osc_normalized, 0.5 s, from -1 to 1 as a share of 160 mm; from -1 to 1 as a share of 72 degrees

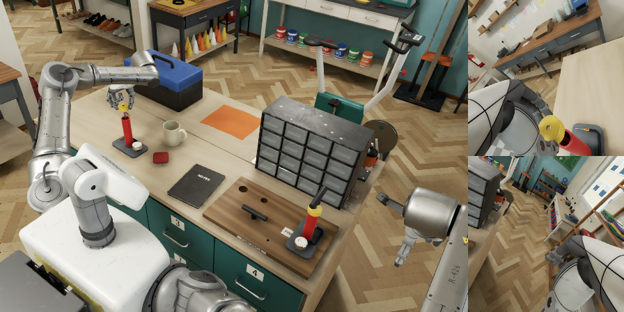R 464 -579 363, 0 0 -100, 93 -36 0, 104, tips 9 -10 133, 25 112 135, 7 113 135, -11 113 131. L 634 573 224, 0 0 -100, 54 -84 0, 36, tips 14 -24 134, 26 -77 136, 6 -76 135, -11 -47 60. Base. Camera -200 -466 1026, 67 39 -64, 54 -84 6

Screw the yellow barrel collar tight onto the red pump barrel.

[-0.003, 0.000, 0.001, 0.000, 0.000, 0.000, -1.00, 0.000, 0.000, 0.000, 0.000, 0.000, 0.000, 0.000, 0.000, 0.000, 0.000, 0.000, 0.000, 0.001, 0.000, -0.213, 0.000, 0.000, 0.000, 0.58, 0.000, 0.000, 0.000, 0.000, 0.000, 0.000, 0.000, 0.000, 0.000, 0.000, 0.000, 0.000, 0.000, 0.000, 0.000]
